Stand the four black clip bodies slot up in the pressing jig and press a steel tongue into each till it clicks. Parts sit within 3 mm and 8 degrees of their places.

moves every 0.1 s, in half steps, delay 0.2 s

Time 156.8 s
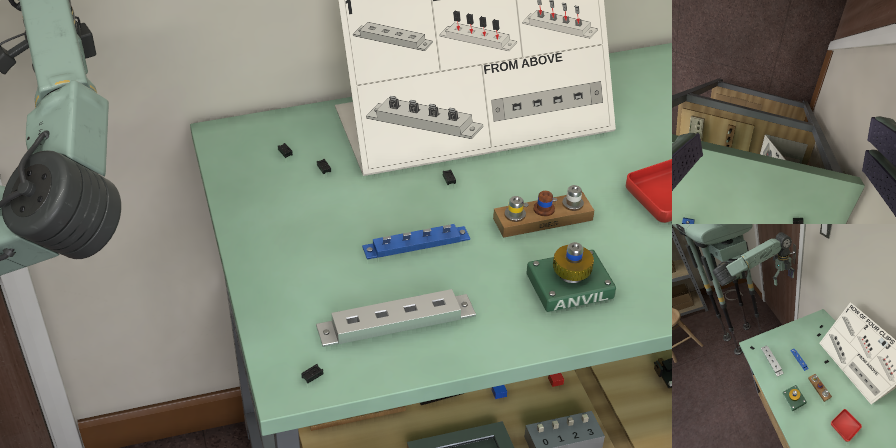C543 R401727553500600500453500589120e419691468

hold
B504500500
B514500500
B527500500
B540500500
B550500500
B558500501
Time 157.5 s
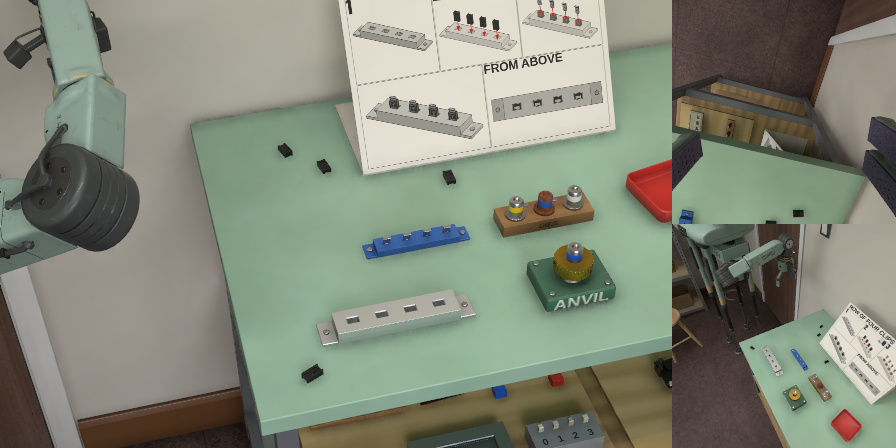C543 R410727558500600500453500589120e429691473

B562500501
B562500500
B559500500
B555500500
B547500500
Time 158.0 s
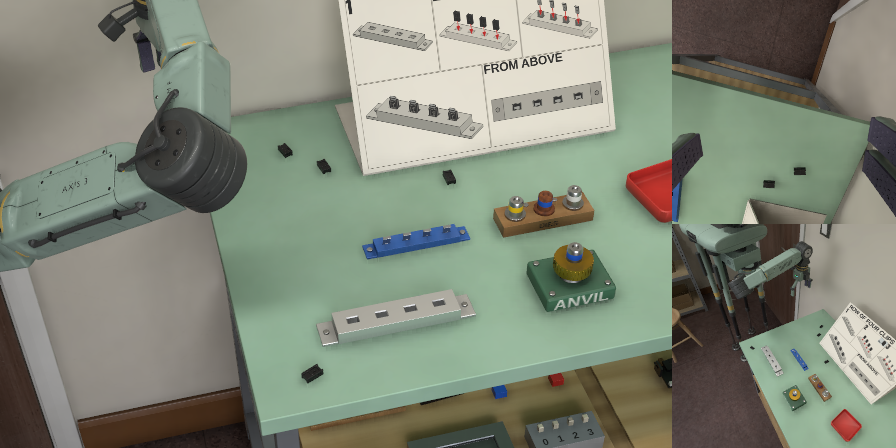C543 R439727573500600500453500588120e457691488

B535500500
B523500500
B510500500
hold
hold
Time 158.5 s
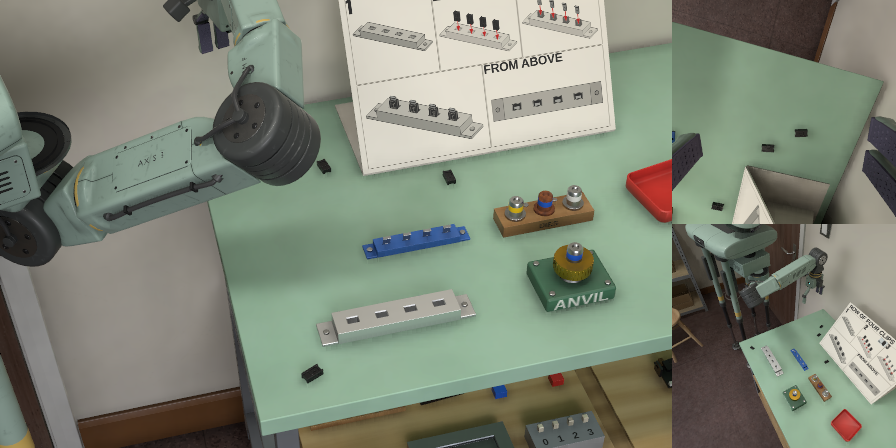C543 R455727581500600500453500588120e473691496

hold
hold
hold
hold
R503508503500510500460
R508516508500524500460
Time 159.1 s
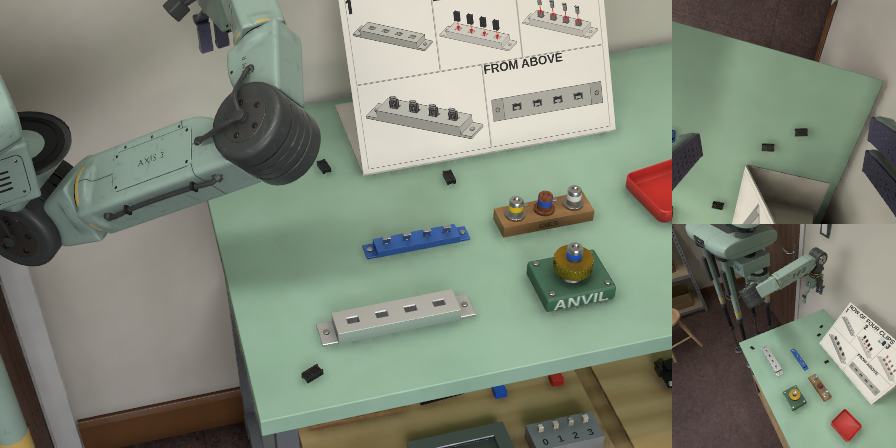C543 R454727581500600500453500588120e472691496

R518528514500542500460e505508505
R524542520500560500460e511518511
R530554527500578500460e513518515
R533558530500586500460e513520517
R534562532502592499460e516526518
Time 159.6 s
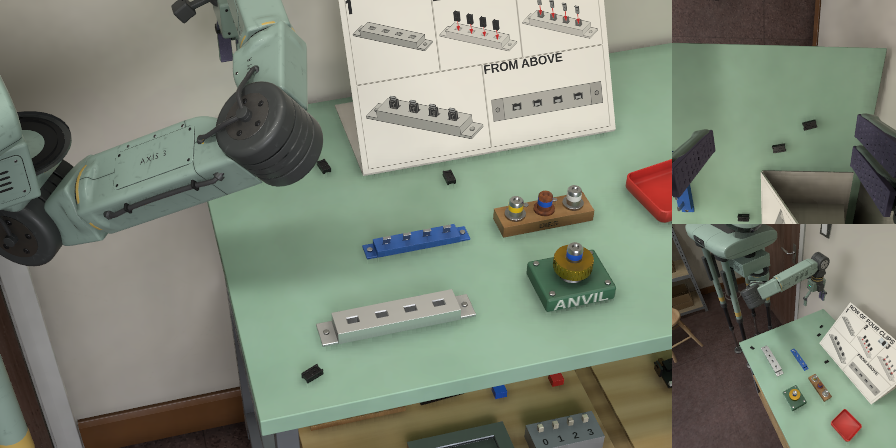C543 R458735585500600499489500599097e474693498

R536564531502592499460e517532524
R533564530501588498460e512520520
R530562527501580498463e507512517
R525560522502566499500e513530517
R519556517502548499500e518544514
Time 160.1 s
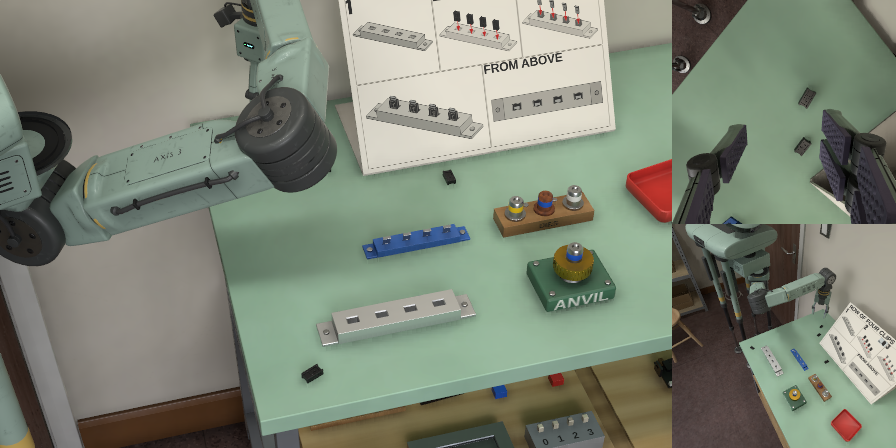C543 R467752593500600499566501575051e478699504

R511544509502528499500
R503530503500512500500
R500514500
hold
R500500500502500499500
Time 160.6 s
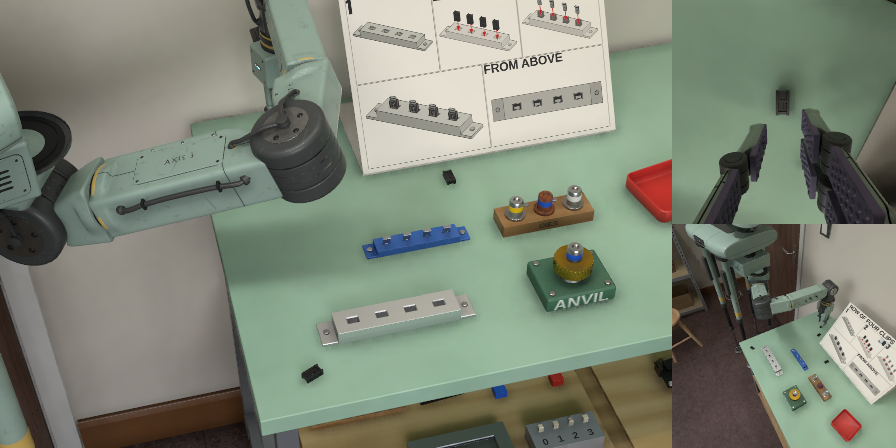C543 R471764596500600499586501550028e480706506

hold
hold
R499516498
R499532496
R499542496
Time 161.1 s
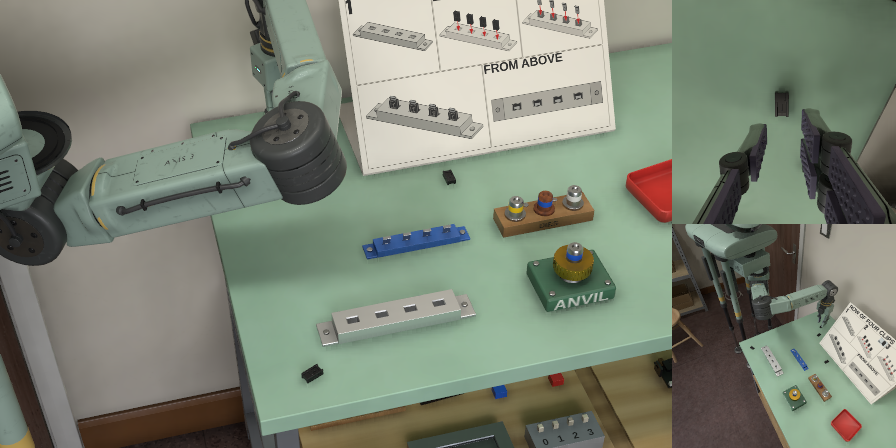C543 R471764596500600500586500550028e480706506

R499544498
R499534498
R500524500
R500512500
hold
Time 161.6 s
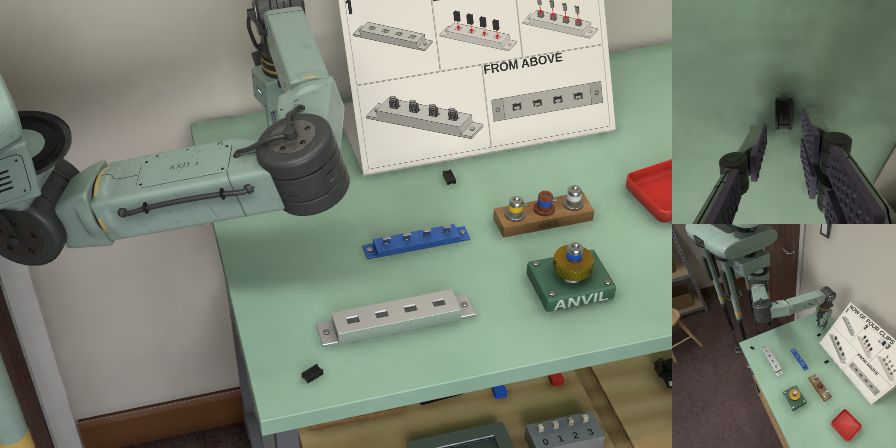C543 R471774595500600500586500550028e482711505

hold
R502500499500502500483
hold
hold
hold
hold
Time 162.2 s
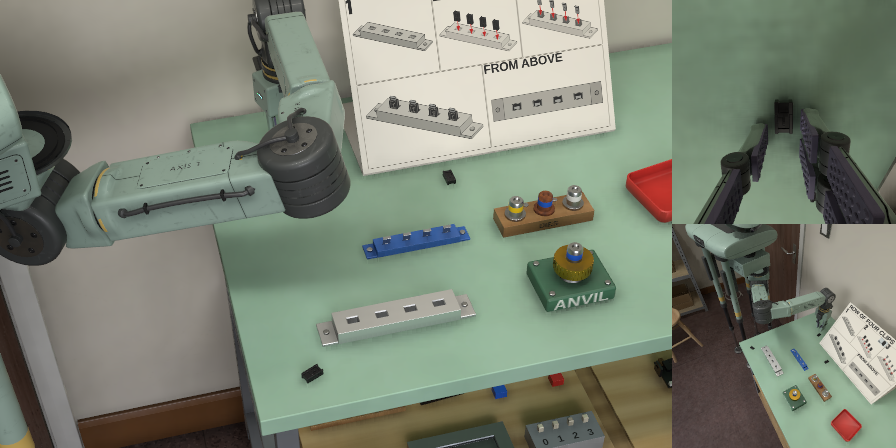C543 R471775595500600500587500549020e482711505

hold
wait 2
R500484500
R500466500
R502440493498500499500
R505420480495500497500
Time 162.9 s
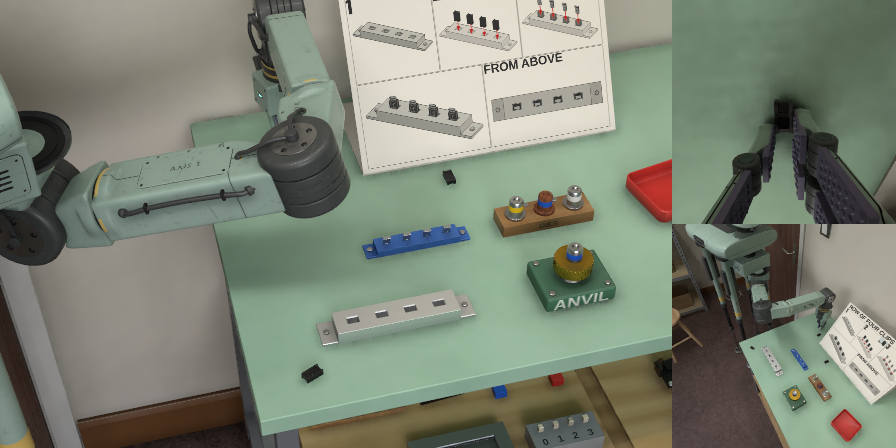C543 R471773595500600500587500549014e481709505

R513412449493504496500
R520422417488508493500
R528448392483510492500
R530476379481510491500
R533494372479510491500
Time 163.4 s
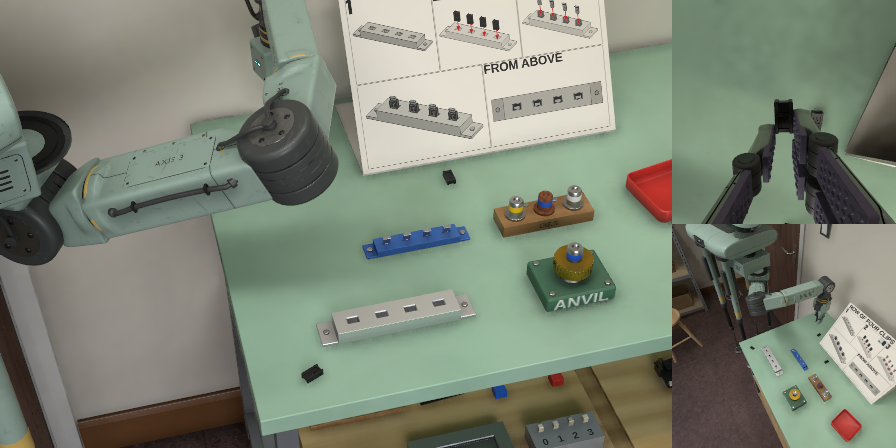C543 R474753582504600494589499546014e475698494

R534500370477510492500
R534502370477512492500
R532502370477512492500
R532500370477510492500
R533500368477510492500
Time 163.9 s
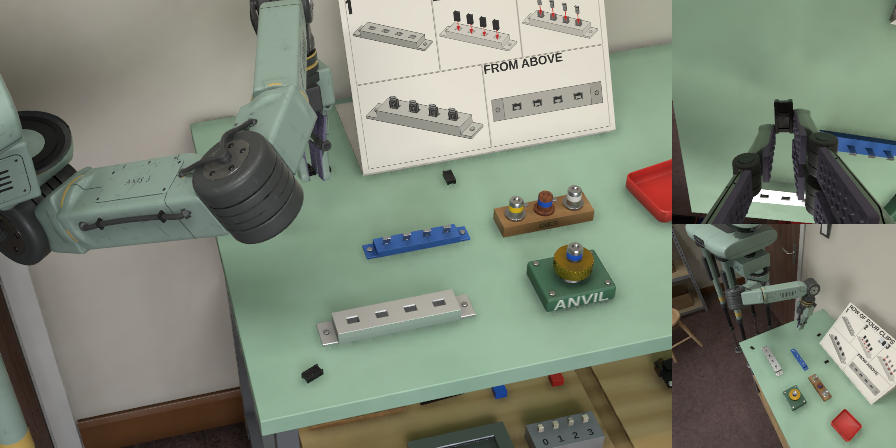C543 R483751548510596475593500537014e464694472

R534500370477510492500
R533500372477510492500e451504443
R532500377477510494500e458516447
R530506384477510494500e461512457
R524530400476510494500e473508470
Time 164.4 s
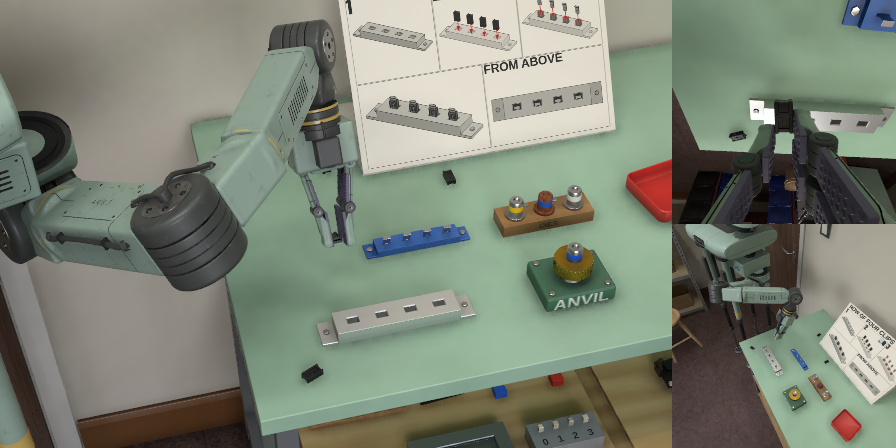C543 R491751513514588455596500529014e450695455

R518552418475508492500
R514564453479504493500
R507566479484500496500
R501554496489498497500
R500534500493500498500
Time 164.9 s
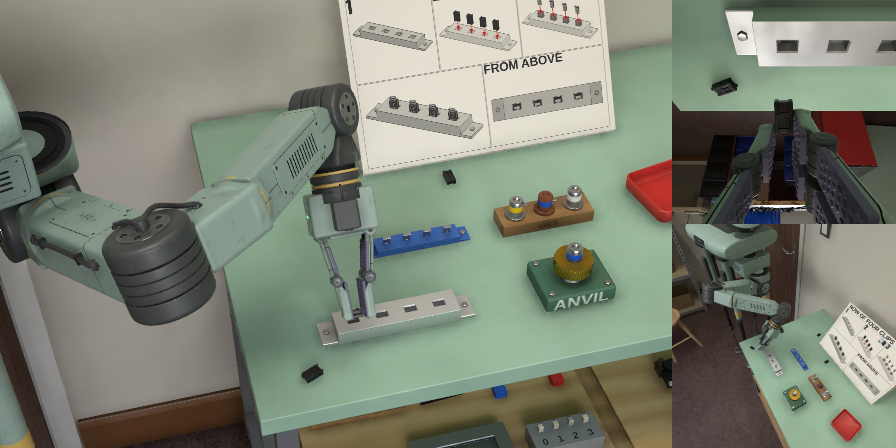C543 R496762492514577438598500522014e449699451

R500516500
hold
hold
hold
R500506506
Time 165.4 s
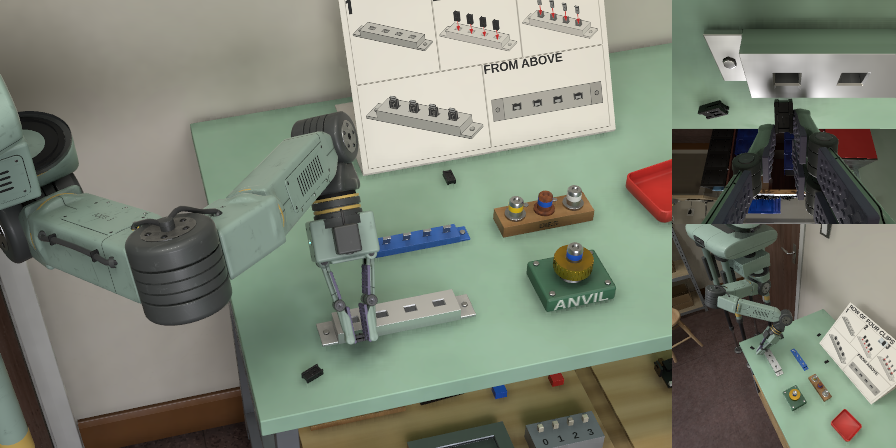C543 R496768492515574435598500522014e451700452

R501510512
R501506512502498501500
R500498508507498502500
R498492507522500504500
R498490507538500508500
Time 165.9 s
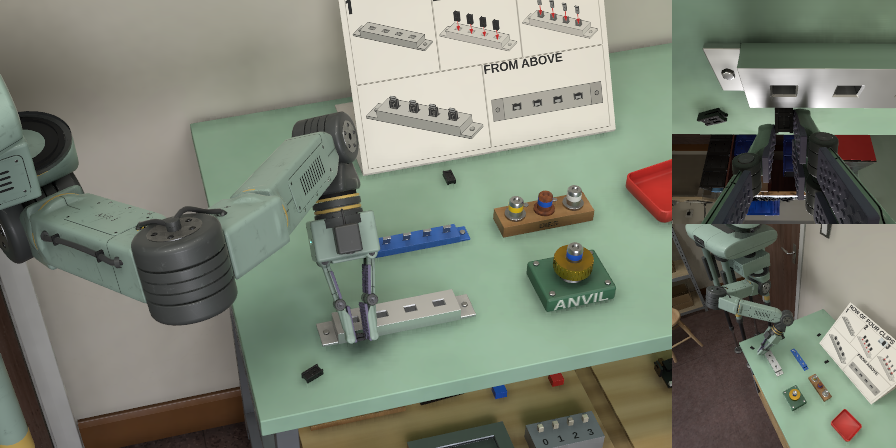C543 R496769494515576436597500523014e452701453

R499490504547500512500
R501492502549500513500e438514451
R501494502551500513500e439518455
R501494502551500511500
R500498500546500510500
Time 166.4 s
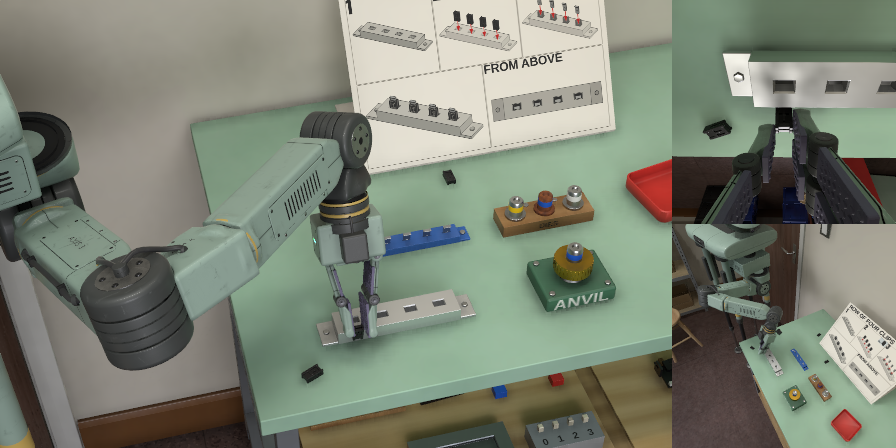C543 R496767495506596472597500523014e437706440

R500500500538500510500
R500494500524500506500
R500488500509500502500
R500486500
R499490502
